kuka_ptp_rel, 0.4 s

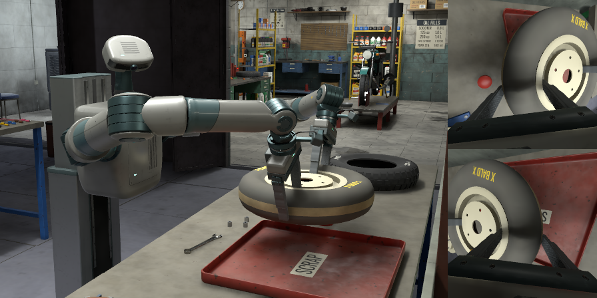R joints 114 39 -110 84 -53 71 -140, 680 -176 942, 1 41 -91, -3 -91 -41, 103. L joints 92 32 -74 83 -75 88 -129, 681 107 942, -2 -41 -91, -3 -91 41, 102. Torso joints 542. Base. Camera 1064 -1474 1354, -40 90 -20, 91 40 0

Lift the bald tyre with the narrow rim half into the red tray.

R: PTP_REL {A1 -3.76, A2 3.37, A3 -0.58, A4 -6.62, A5 -0.45, A6 1.14, A7 -7.47}
R: GRIP(63.1)
L: PTP_REL {A1 -1.60, A2 -10.91, A3 -1.58, A4 -12.88, A5 -2.74, A6 -1.70, A7 -5.53}
L: GRIP(62.3)
